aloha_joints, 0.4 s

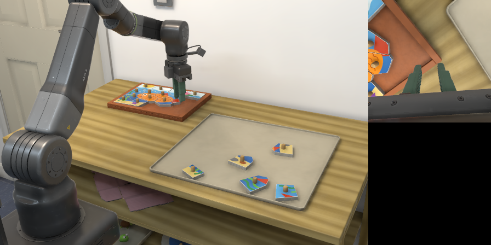R joints -6 50 61 0 69 37, 681 2 87, 1 1 -100, -52 -85 -1, 28. Torso joints 408. Base. Camera -525 -791 683, 76 49 -44, 52 -85 -5
[-0.107, 0.865, 1.068, 0.005, 1.196, 0.653, 0.26, 0.408, 0.000, 0.000, 0.000]

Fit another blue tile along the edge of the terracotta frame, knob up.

[0.039, 0.781, 1.227, 0.007, 1.131, 0.302, 0.26, 0.408, 0.000, 0.000, 0.000]
